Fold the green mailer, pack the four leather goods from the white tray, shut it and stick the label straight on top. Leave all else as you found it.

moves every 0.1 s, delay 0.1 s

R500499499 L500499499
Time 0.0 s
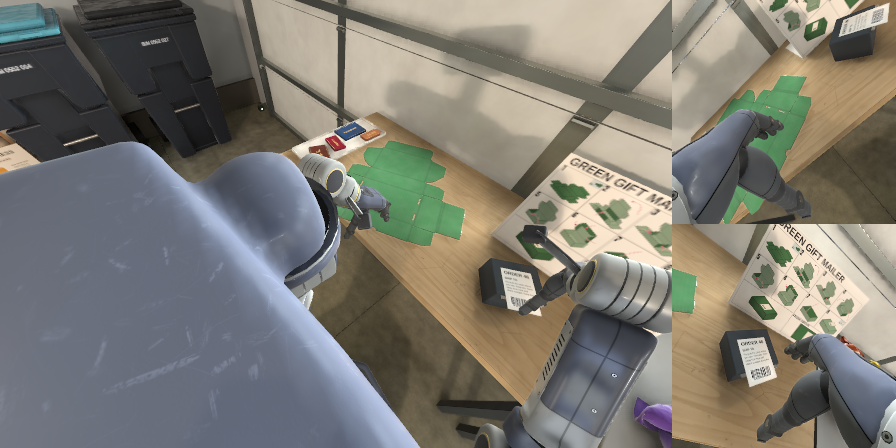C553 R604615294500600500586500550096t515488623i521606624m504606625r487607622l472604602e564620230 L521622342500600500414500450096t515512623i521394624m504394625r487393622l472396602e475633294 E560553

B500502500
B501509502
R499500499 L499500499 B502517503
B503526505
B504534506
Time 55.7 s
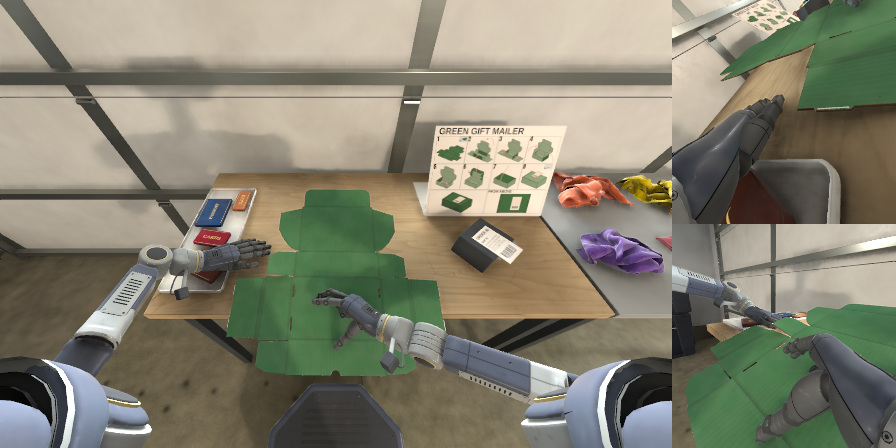C549 R496652303426567495457458580096t516487623i524606624m506606625r490541566l478539560e612607253 L428666347526595515418530451030t555396574i527356597m505346602r482355597l460377585e394611255 E500549

Rt498501500
hold
Rt497501500
R501501500
hold
hold
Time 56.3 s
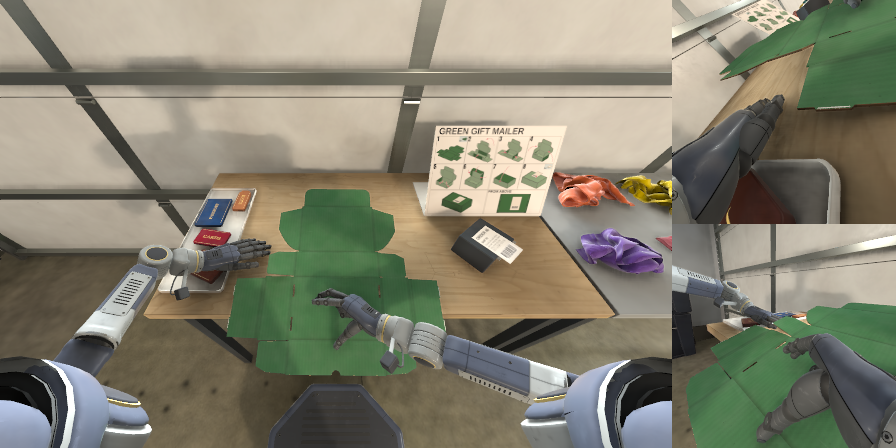C549 R496652303426567495456458580096t515488623i524606624m506606625r490541566l478539560e612607253 L428666347526595515418530451030t555396574i527356597m505346602r482355597l460377585e394611255 E500549

R501500500
Rt498500500
hold
hold
L509500506501502499500
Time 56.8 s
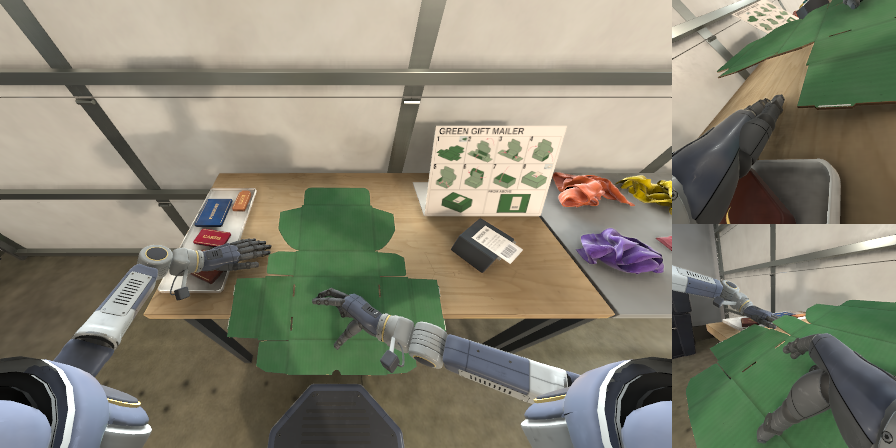C549 R496652303426567495456458580096t515488623i524606624m506606625r490541566l478539560e612607254 L428666347526595515418530451030t555396574i527356597m505346602r482355597l460377585e394611254 E500549

L519501512501505498500
L526501516501508498500e505497527
L528501517502508498500e506496530
L530501518502508497500
L531501517501508497500
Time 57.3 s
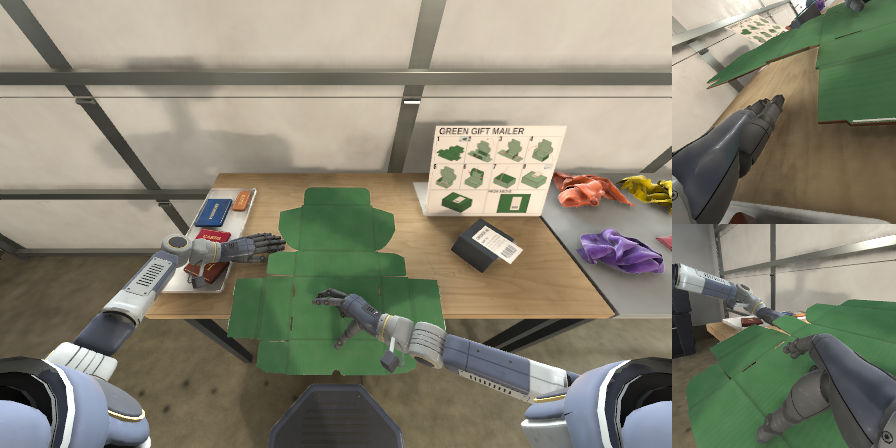C549 R496652303426567495456458580096t515488623i524606624m506606625r490541566l478539560e612607254 L440667354531594513414534462030t555396574i527356597m505346602r482355597l460377585e396610265 E500549

Rt499501499 L531501514501508499500
L531500512501507499500
L528499510501506499500
Rt498500499 L523499507501505500500
Rt498497498 L513499503e504496511
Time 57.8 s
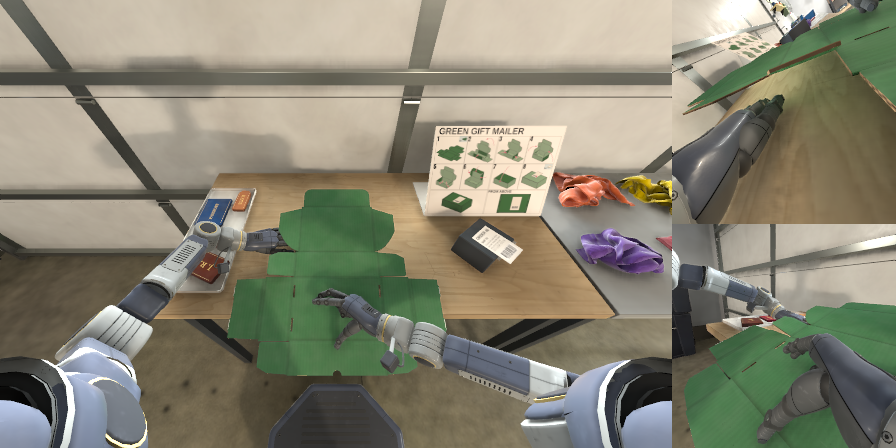C549 R496652303426567495456458580096t515488622i524606624m506606625r490541566l478539560e612607253 L456667362536593510411537474030t555396574i527356597m505346602r482355597l460377585e404610280 E500549

L504499500500501500500
Rt498496499
Rt498498500
R500500499
hold
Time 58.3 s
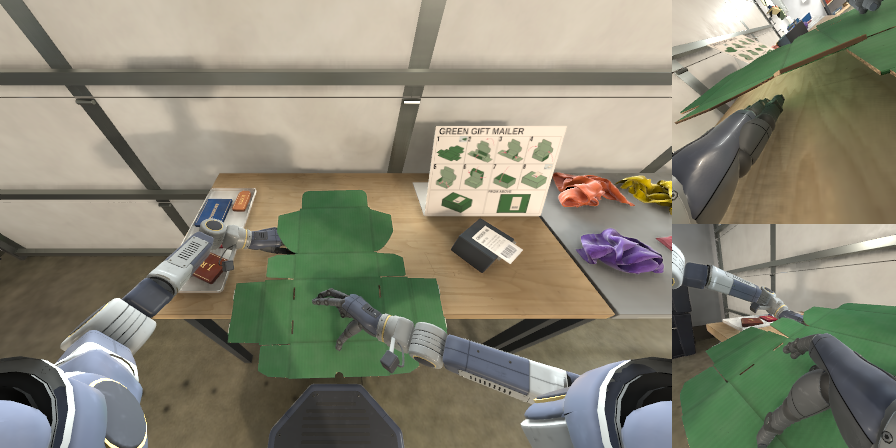C549 R496653303426567495456458580096t514484620i524606624m506606625r490541566l478539560e612607253 L458667362536593509410537476030t555396574i527356597m505346602r482355597l460377585e405608282 E500549

R500500500498501499500
R500500502492503496500
R500500503488504494500
R500500503487504493500
R501500503486505493500t499501500
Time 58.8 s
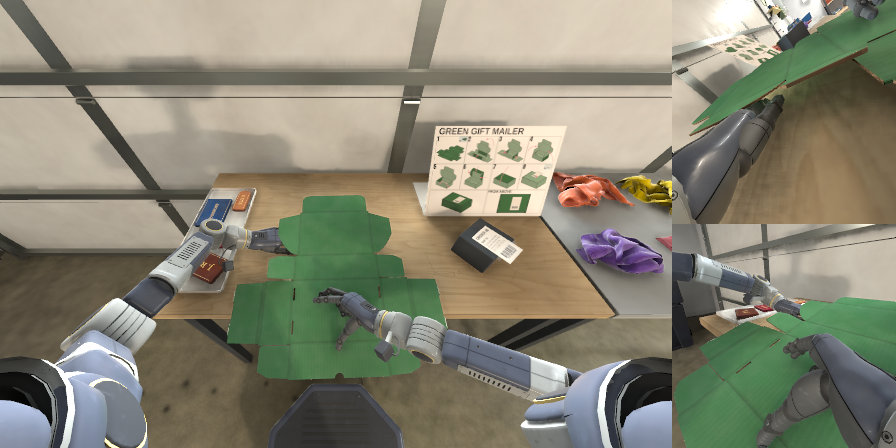C549 R496653304431571489458472586096t514483620i524606624m506606625r490541566l478539560e612608254 L458667362536593509410537476030t555396574i527356597m505346602r482355597l460377585e405608282 E500549

R501499503486505494500t501503502
R502501503486504494500t502504502
R502502503485503493500t502503502m497500500
R502503502487502494500t501502501m496500501 Li500500499
R502505501493501496500 L501499500
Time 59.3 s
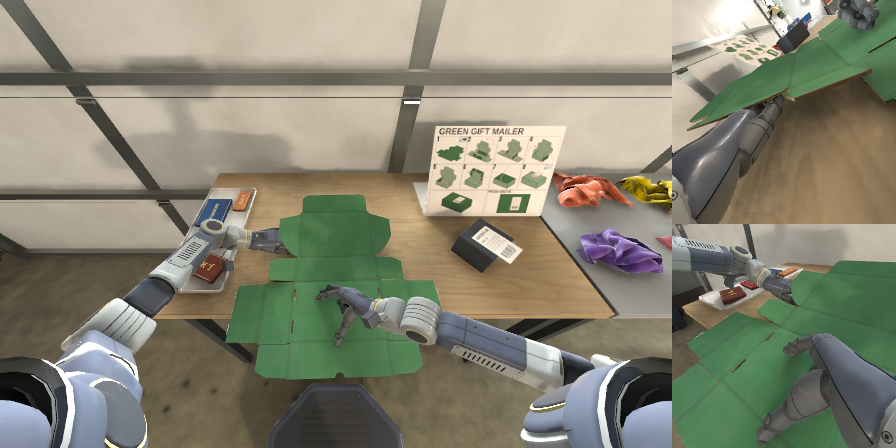C549 R496652305437574475462500593096t515487622i524606624m511607624r490541566l478539560e610608261 L458667363535593509410537476029t555396574i526357598m505346602r482355597l460377585e405608282 E500549

Rm493499501
Rm492498501 Li501499499
Rm491498501 Li501498498
hold
Rm491497502
hold
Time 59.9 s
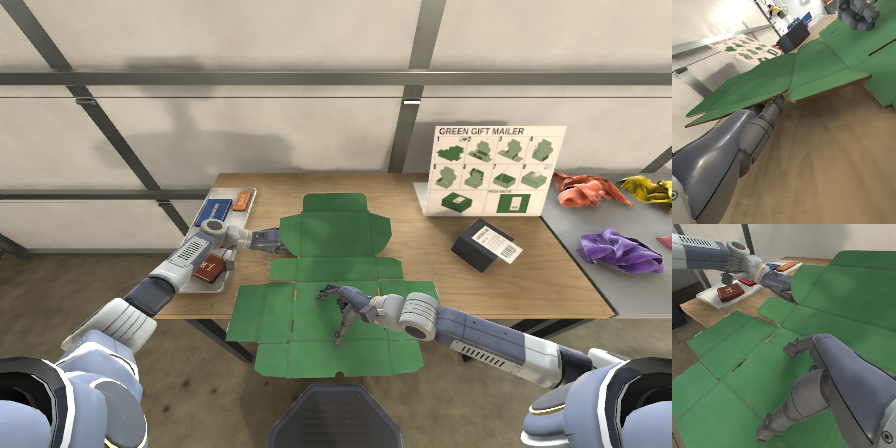C549 R496652305438574473462502593096t515488623i524606624m511608624r490541566l478539560e610607263 L458667363535593509410536476029t555396574i526357597m505346602r482355597l460377585e405608283 E500549

Rm490496502
hold
Rm489496501 Li501498498
hold
Rm489495501
Rm489495501
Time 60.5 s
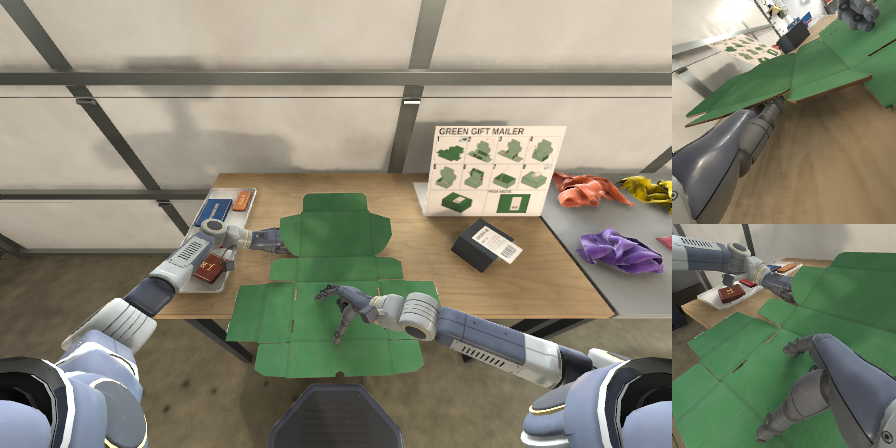C549 R496651305438574474462501593096t515488623i524606624m508607625r490541566l478539560e610607263 L458667363535593509410536476030t555396574i527355596m505346602r482355597l460377585e405608283 E500549

Rm489495501 L501497499501500496500t499500500
Rm489495501 L504494499503500490500
R503508499 L509490498504500485500
L512486496504501483500
L515481493504501484500t501499498i500501501
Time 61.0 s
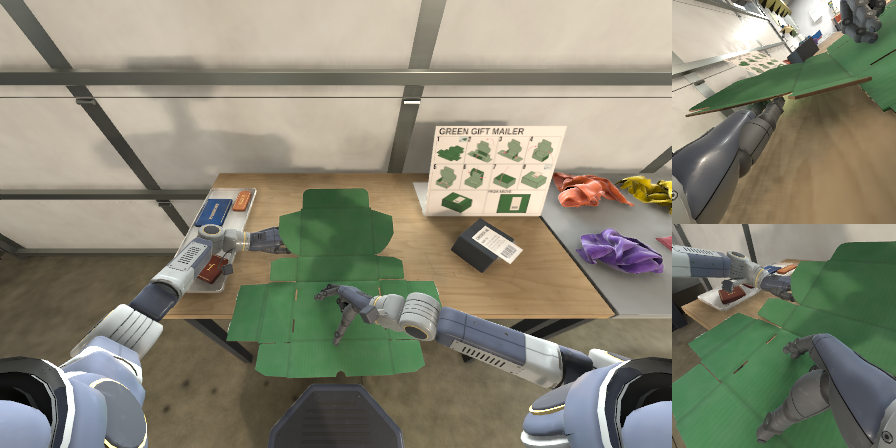C549 R496651305437574474462501593096t515488623i524606624m506606625r490541566l478539560e610607263 L461664362549586513417551478031t554397576i527355595m505346602r482355597l460377585e407611281 E500549

L520474489503502488500i499501501
L522470484501504492500t501498497e496505487
L521469480500505495500t501498497e492502488
Rm493499501 L520470477500506499500
Rm493501501 L518472475500507502500t502499497
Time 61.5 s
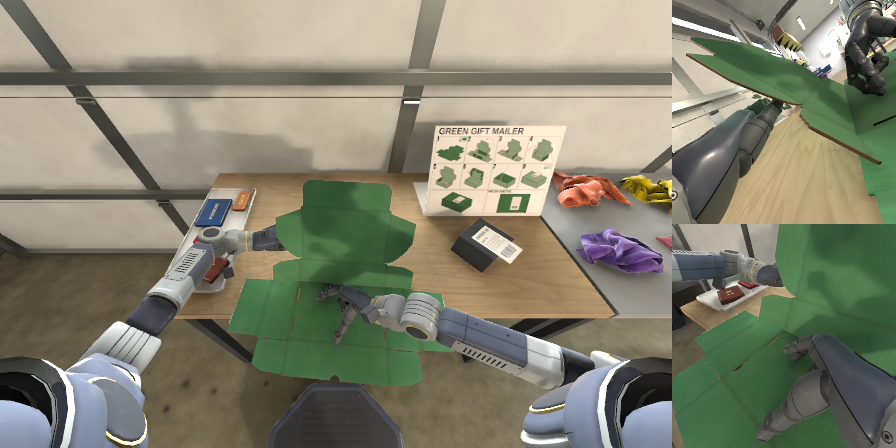C549 R497650306437574475463500593096t515488623i524606624m504601625r490541566l478539560e610608262 L472649355564576513426565485029t554396575i527356596m505346602r482355597l460377585e407615275 E500549

Rm494504501 L513475471499507503500t503500498
Rm494505501 L506478467499506503500e488498483
Rm494506501 L502482463500505503500e487499478
Rm494506501 L499485460500504503500t503501500e489501473
Rm494506501 L498490458500503503500t504502500e493503468
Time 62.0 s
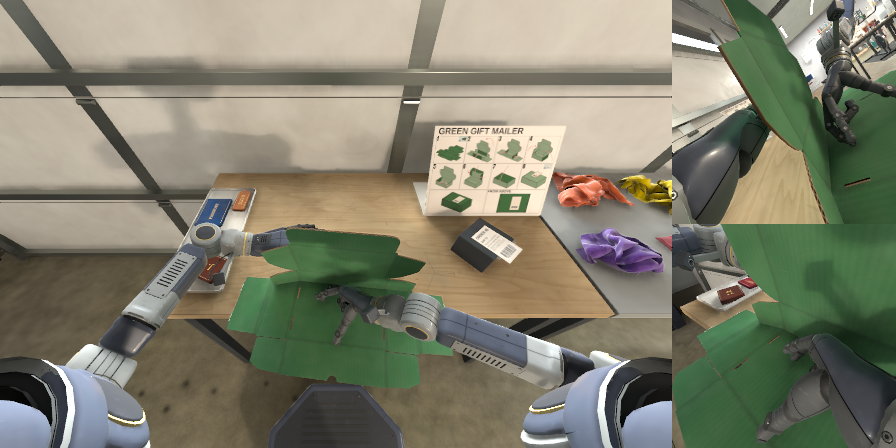C549 R496650306437574475463500593096t515488623i524606624m505603626r490541566l478539560e610608263 L477637337561579505421561493028t553394573i527356596m505346602r482355597l460377585e401615266 E500549

Rm494506501 L499496456500502503500t504502501e496504464
L499500460500501503500t505502501
Rm493504500 L499502468500501503500t505502501
L500502479500501502500
Rm492497500 L500501490
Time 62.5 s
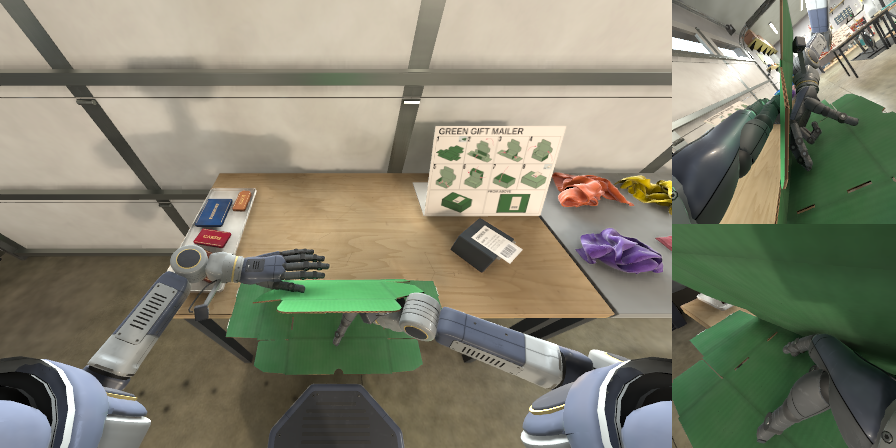C549 R496651306438574474462501593096t515488623i524606624m508613625r490541566l478539560e610608263 L476636317556583504417556494029t553395574i527356596m505346602r482355597l460377585e399617248 E500549

Rm491494501 Lt506503501
Rm491492501 Lt508504501
Rm491491501 Lt509504501
Rm491489501 Lt507503501
Rm491488502 Lt507503500
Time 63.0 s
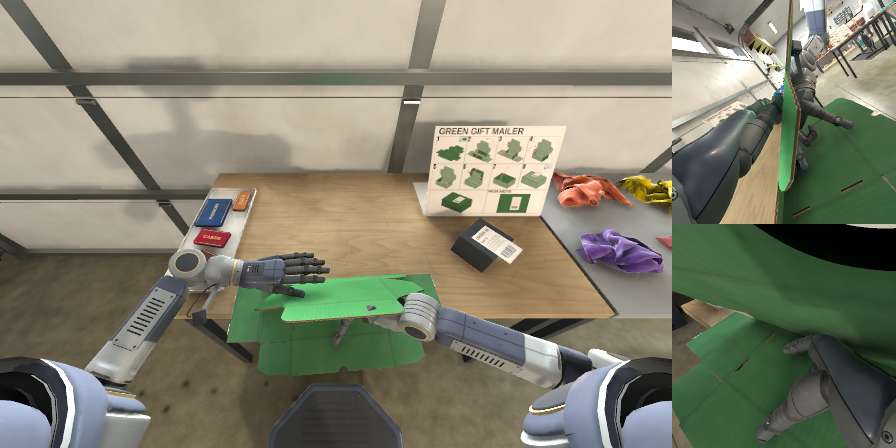C549 R496651305438574474462501593096t515488623i524606624m508613624r490541566l478539560e610608263 L476636316556583503417556494029t555396574i527356596m505346602r482355597l460377585e400617245 E500549

Rm491487502 L499500509t507503500
Rm491486503 L500499522501500499500t506503500
Rm491487503 L501500536501500497500t503502501e500497534
Rm492488503 L501502546501500495500e502494543
L501507550501499495500t503502500e507495544
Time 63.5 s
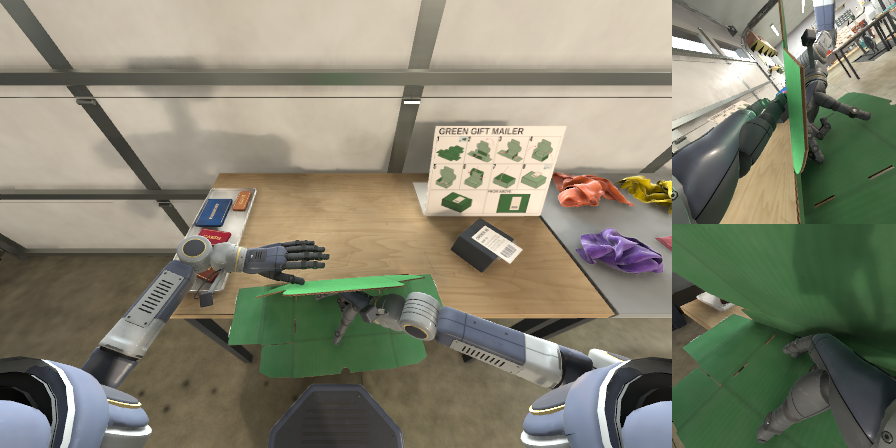C549 R496651306437574474463501593096t515488623i524606624m506608624r490541566l478539560e610608263 L476636327558581503419558494032t560398574i527356596m505346602r482355597l460377585e399617254 E500549

Rm492489502 L500513550501497496500t501501500e511496539
Rm492489502 L492518544502494497500t501501500e511498528
L482522537502492497500t499499500e510500517
L470523527501492498500t498499500e505499510
L460521518500494500500e500496507
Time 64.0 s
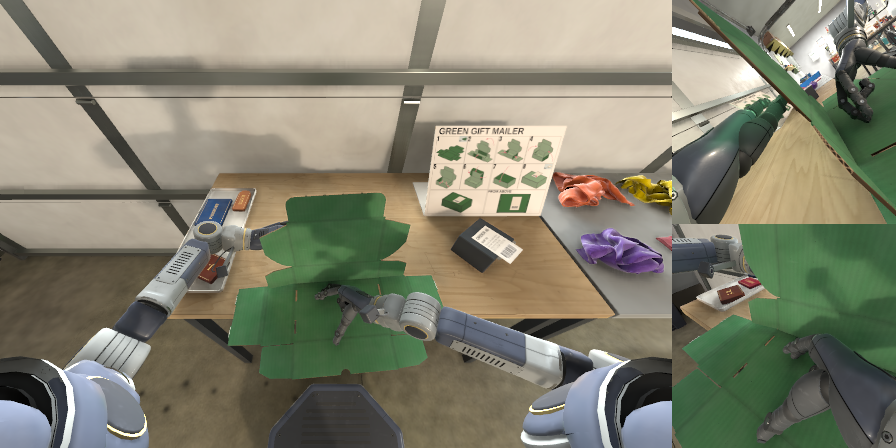C549 R496651306437574474463500593096t515488623i524606624m506606625r490541566l478539560e610608263 L471645351563577509424564489032t560398575i527356596m505346602r482355597l460377585e404615272 E500549

Rm493490502 L454519515501495500500t496498500e498493509
L453518513501496501500e498491512
L452516504499497505500e492489508
L451511493498499508500
L450507485498501511500
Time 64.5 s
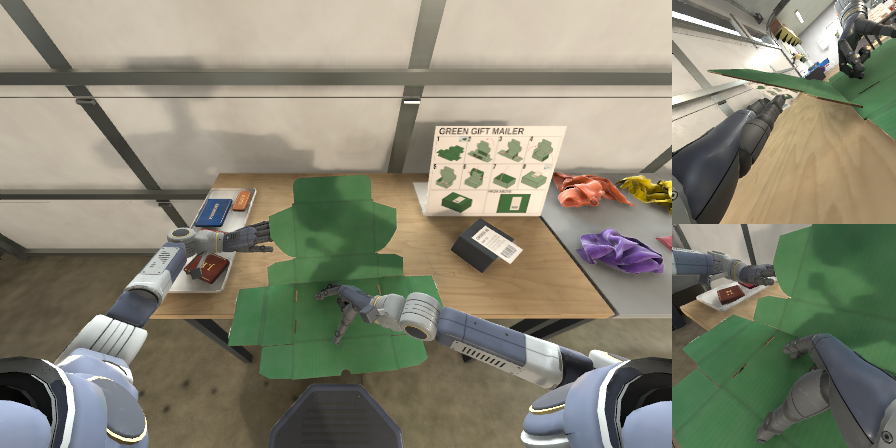C549 R496651306437574475463500593096t515488623i524606624m506606625r490541566l478539560e610608263 L445655356560579513423561482030t556396575i527356596m505346602r482355597l460377585e403611276 E500549

Rm493491502 L452505482498501512500
L459504484497501511500
L469503487497501509500e487488495
L483502492499501506500
Rm494491502 L495500497
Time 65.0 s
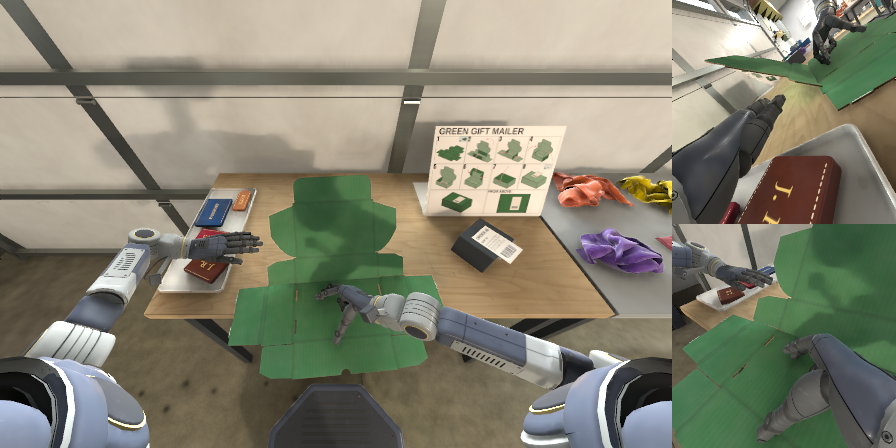C549 R496651306437574475463500593096t515488623i524606624m506606625r490541566l478539560e610608263 L423658348544589509413545482030t556396575i527356596m505346602r482355597l460377585e395605272 E500549

hold
hold
hold
Rm494492502
hold
L501500500
hold
hold
hold
hold
Rm494493501
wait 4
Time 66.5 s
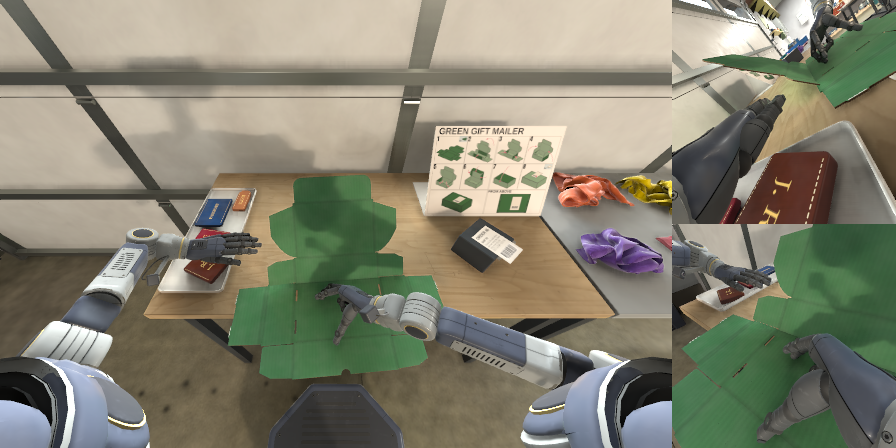C549 R496651306438574475463501593096t515488623i524606624m506606625r490541566l478539560e610608263 L423658348543590509412544482030t556396575i527356596m505346602r482355597l460377585e394604272 E500549

hold
Rm494493502
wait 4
L502501493499501504500
L504504487498502509500
L507505482498503512500
L511505481498503513500
L521503487498502509500
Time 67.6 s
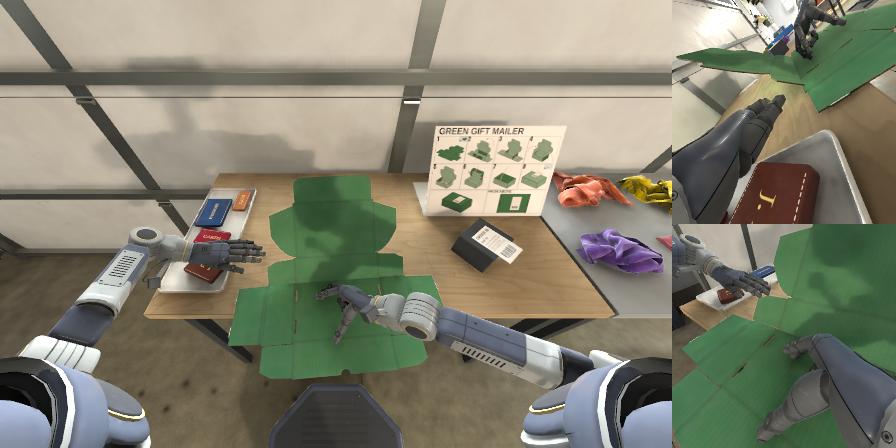C549 R496651306438574475463501593096t515488623i524606624m506606625r490541566l478539560e610608263 L424660342531595506406531484030t556396575i526356596m505346602r482355597l460377585e392605267 E500549

Rm494494502 L528500492499501504500e499502492
L524493488
L515487482
L511484479500500500500
L512484480
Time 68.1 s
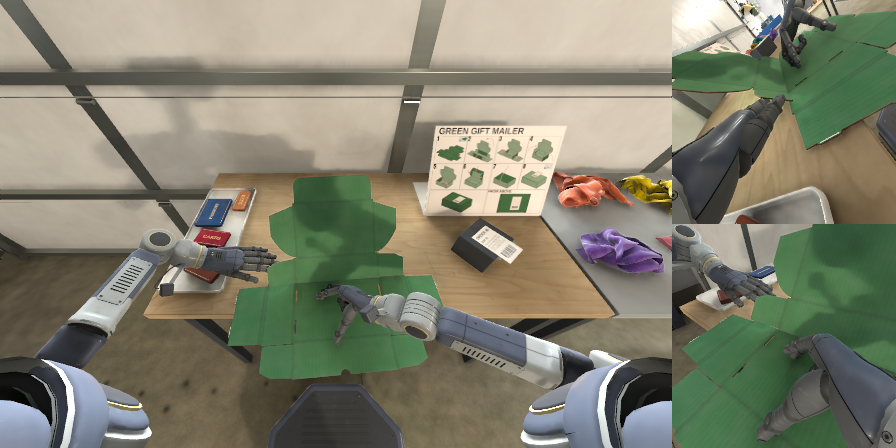C549 R496651306437574475463501593096t515488623i524606624m506606626r490541566l478539560e610608263 L435657335524597504404525485030t556396575i526356596m505346602r482355597l460377585e390606258 E500549

L513486483i501500500
L513488486
Rm493494501 L508493491
Li502499499
hold
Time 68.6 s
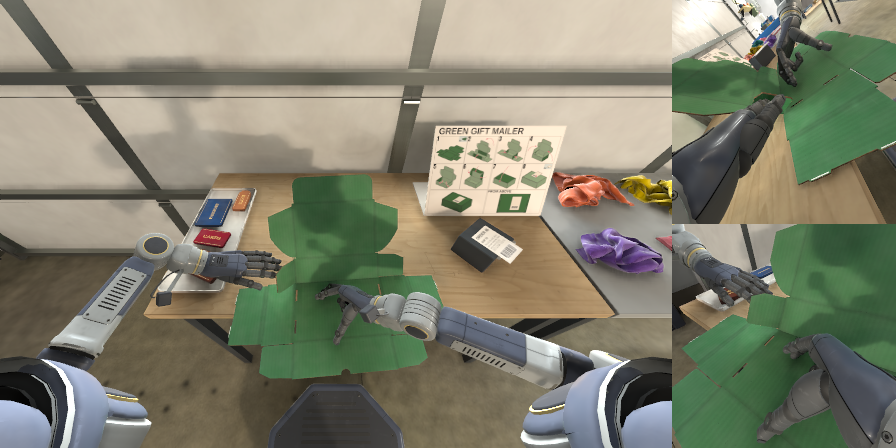C549 R496651306438574475463501593096t515488623i524606624m506606625r490541566l478539560e610608263 L440651328524597504404524485030t556396575i526357598m505346602r482355597l460377585e390607251 E500549

Li502499499
Li502499498
hold
L499497499
L494489499i501499499e494492499
L488481499
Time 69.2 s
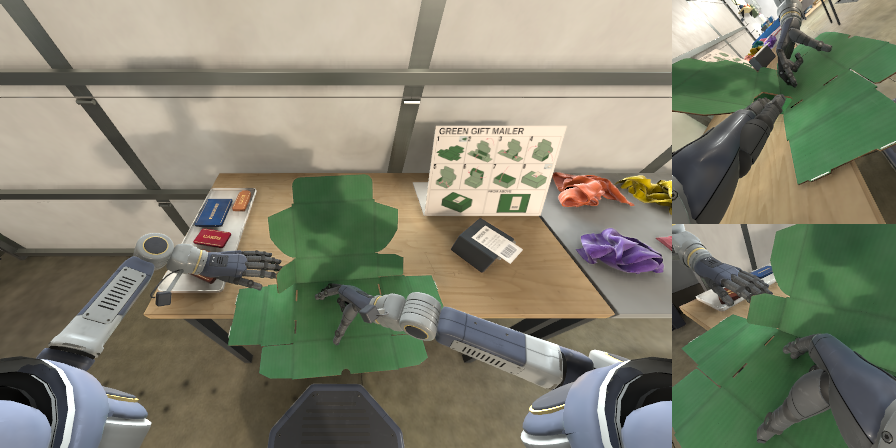C549 R496651306438574475463501593096t515488623i524606624m506606625r490541566l478539560e610608263 L440651328524597504404525485030t556396575i527357597m505346602r482355597l460377585e390607251 E500549

L483475498
R502505498 L484472493500499501500
R502496498 L496474482499497503500i499500500
R505488498497499497500 L510479470499496505500e495492473
R514486498500495495500 L521484462499495506500e498494467
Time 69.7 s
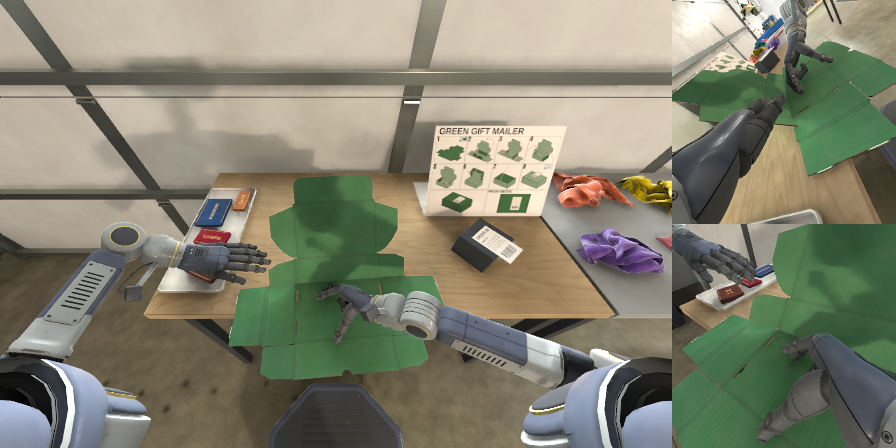C549 R497650306438574474463502593096t515488623i524606624m503604626r490541566l478539560e611607263 L434638324522597504404523483030t556396575i528356596m505346602r482355597l460377585e386601246 E500549

R524487499504490493500m503503499 L528490462498494507500e501496471
R532492500506487491500m506505499 L534497470498496508500e500497485
R535495502506486491500m506505499 L538503480498498509500
R535496502506485491500e509418532 L540508490498499509500
R535496503506486491500e499416531 L540511496498499508500
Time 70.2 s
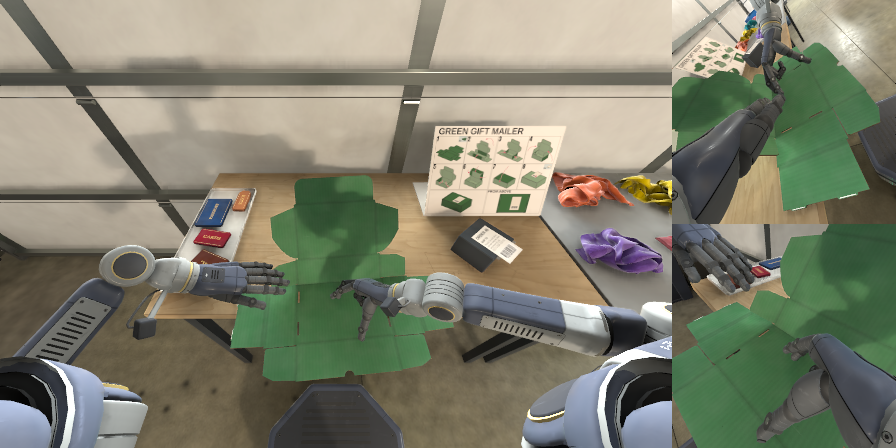C549 R511645306455584469447502585096t515488623i524606624m505605626r490541566l478539560e620582275 L449635307507600502404508475030t556396575i527356596m505346602r482355597l460377585e385599236 E500549

R534495505506487490500e496434515 L539512498497500508500
R533494505507487490500e503467493 L539513498498500508500
R533494503507486491500e509491479 L540514498498500507500
R533493503506485491500 L540516499498500506500
R533492504506485490500 L537519501499500505500
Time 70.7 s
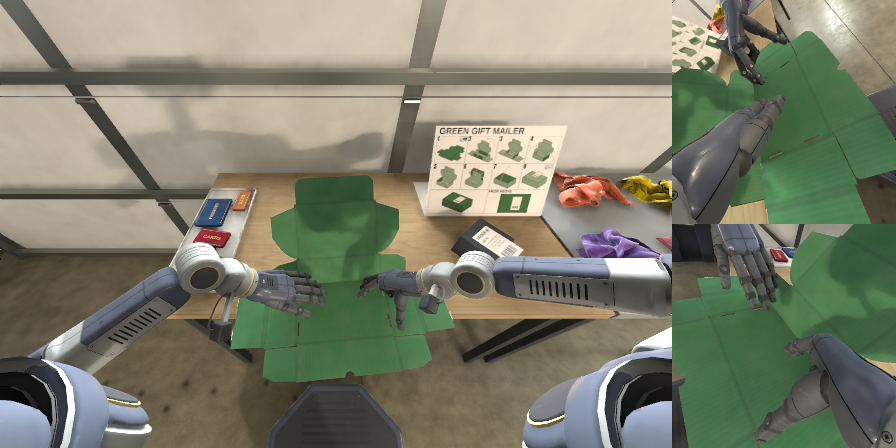C549 R530642308479594472427504569096t515488623i524606624m506606625r490541566l478539560e622554277 L470642306492600497404491475030t556396575i527356596m505346602r482355597l460377585e388601259 E500549

R532492505506485490500 L533521501500500503500
R531492506507485490500e504493486 L522520501
R530491506507485490500e502489490 L512519500500500501500
R530490507507485490500e502489490 L504519499
R531491509506485490500e501491493 L501517499
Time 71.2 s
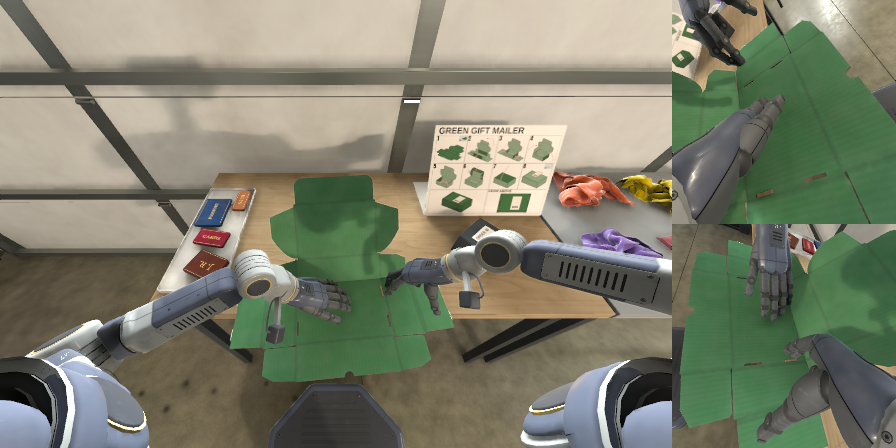C549 R549638312504598482412512547096t515488623i524606624m506606625r490541566l478539560e625551268 L485653307485599496405484475030t556396575i527356596m505346602r482355597l460377585e397608273 E500549

R533492515505485491500e500496497 L498510499
R535492522504485493500e499501501 Lm500504505
R536495531501485496500e499509508 L498504500i500501501r500500501
R536498537498486498500e496514519 Lr500500501
R535499540497487499500e493514526 Lm500506507r500501502
